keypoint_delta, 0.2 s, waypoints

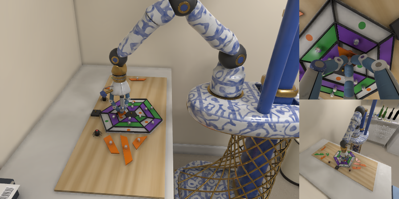R -120 613 934, 0 100 0, -28 0 96, 8, tips 0 -12 147, 11 7 147, -10 6 147. Base. Camera 675, 1 51 86, 100 -2 0

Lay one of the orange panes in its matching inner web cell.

R500510501497501508503500493t500506497i493496497m507494496
